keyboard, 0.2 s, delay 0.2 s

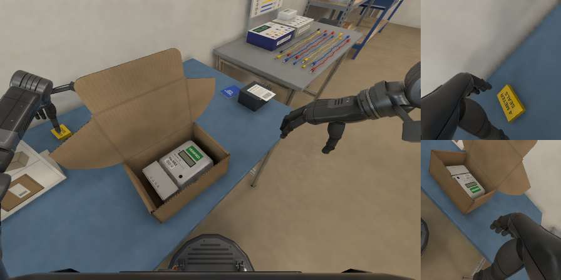R 242 328 258, 0 100 0, -86 0 51, 88, tips 15 -5 124, 21 98 125, 4 98 125, -13 99 122, -28 99 105. L -623 459 455, -21 96 -20, 76 3 -65, 95, tips 15 9 124, 21 -99 126, 4 -103 126, -13 -104 121, -28 -102 104. Base. Head 0 50. Camera 1400, 0 78 62, 100 0 0

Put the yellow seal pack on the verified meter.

R> x1
